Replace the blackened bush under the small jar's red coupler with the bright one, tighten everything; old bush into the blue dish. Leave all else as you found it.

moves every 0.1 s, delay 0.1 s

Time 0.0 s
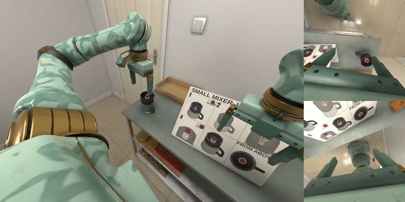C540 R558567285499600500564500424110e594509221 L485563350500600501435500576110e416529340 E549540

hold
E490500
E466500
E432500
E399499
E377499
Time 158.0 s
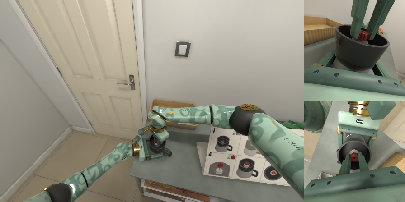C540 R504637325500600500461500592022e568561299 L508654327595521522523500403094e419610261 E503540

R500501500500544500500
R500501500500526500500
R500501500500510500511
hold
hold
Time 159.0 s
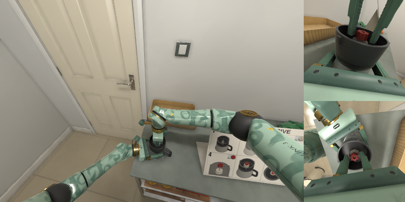C540 R504638325500600500495500600033e569562298 L508654327595521522523500403094e419610261 E503540

R500500500500445499500
R500500499499442500500
R500499500499442500500
R500499500500443500500
R500499500500443500500
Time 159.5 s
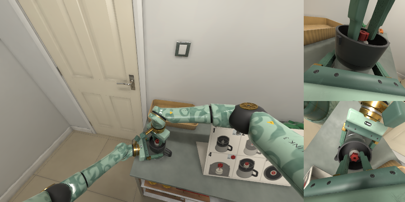C540 R504638325500600500414500550033e567556300 L508654327595521522523500403094e419610261 E503540

R500499499500442499500
R500499499500442499500
R500500500499442500500
R500500500499442500500
R500500500500443500500
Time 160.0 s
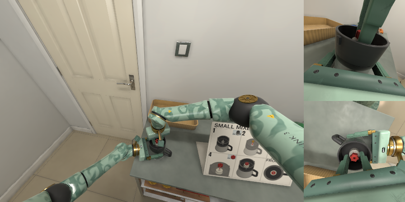C540 R504638325500600500413500450033e565550302 L508654327595521522523500403094e419610261 E503540

R500499500500443500500
R500499499500442499500
R500499500499442499500
R500499500499442500500
R501500500499442500500
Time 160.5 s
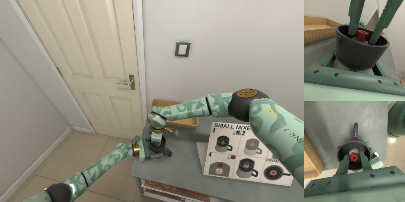C540 R504638325500600500510500400033e562546302 L508654327595521523523500403094e419610261 E503540

R500500500500442500500
R500500499500442500500
R500499499500443500500
R500499500499443499500
R500500500499442499500
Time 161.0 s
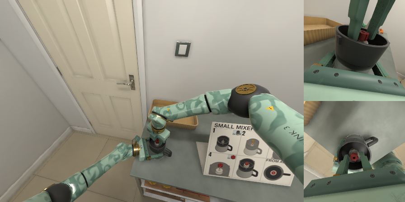C540 R504638325500600500586500449033e560542303 L508654327595521523523500403094e419610261 E503540

R500500500500443499500
R500499500500448500500
R500499500500456500500
R500500500500473500500
R500500499
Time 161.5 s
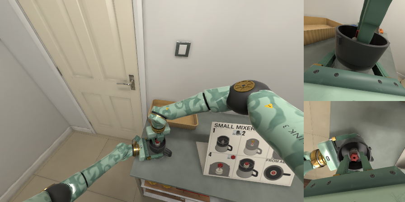C540 R504638325500600500593500537033e559540303 L508654327595521523523500403094e419610261 E503540

hold
hold
R500499500500500500467
hold
hold
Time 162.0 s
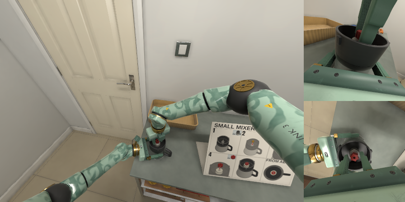C540 R504638325500600500592500540022e559540303 L508654327595521523523500403094e419610261 E503540

hold
R500500500500503500500
R500500500500518500500
R500500500500535500500
R500500500500548500500
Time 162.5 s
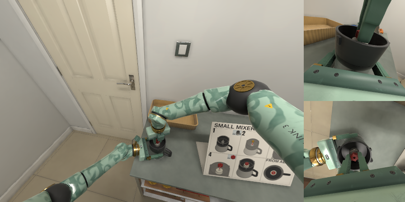C540 R504638325500600500599500516022e559541303 L508654327595521523523500403094e419610261 E503540

R500500500500554500500
R500499500500557501500
R500499500501558501500
R500499500501557500500
R500499500501558500500
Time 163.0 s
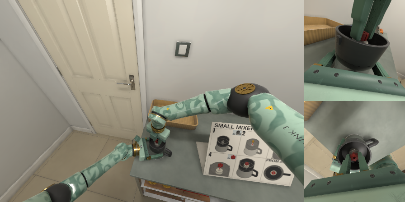C540 R504638325501600500566499425022e561543303 L508654327595520522523500403094e419610261 E503540

R500499500501558501500
R500499500501558501500
R500499499501558500500
R500499499501558500500
R500499500501558500500
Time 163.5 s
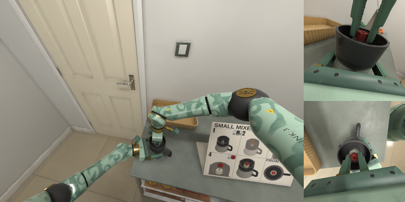C540 R504638325500600500467500405022e563547302 L508654327595520522523500403094e419610261 E503540

R501500500501558500500
R500500500501558500500
R500499499501558500500
R500499499501558500500
R500500500501558500500
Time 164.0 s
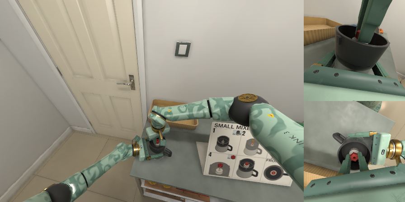C540 R504638325500600499400500492022e565552301 L508654327595520522523500403094e419610261 E503540

R500500500501558500500
R500500499501557500500
R500500499501557500500
R500500499500558500500
R500500499500558500500
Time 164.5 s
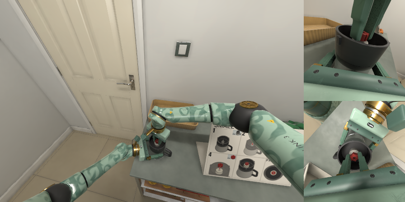C540 R504638325500600500434500575022e568558300 L508654327595520523523500403094e419610261 E503540

R500500499500557500500
R500500499501552500500
R500500499500544500500
R500500500500527500500
R500500500500510500511
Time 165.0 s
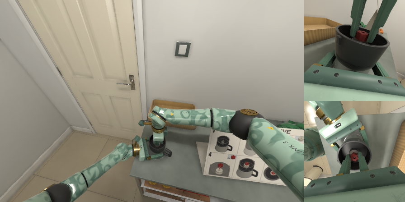C540 R504638325500600500511500599022e569563298 L508654327595521522523500403094e419610261 E503540

hold
hold
hold
R500499499500497499500
R500499499500482499500
R500500500500466500500
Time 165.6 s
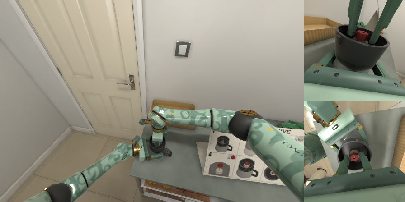C540 R504638325501600500508500600033e568563298 L508654327595521522523500403094e419610261 E503540

R500500500500453500500
R500499500500446500500
R500499500500442500500
R500499500499442500500
R500499500499442499500
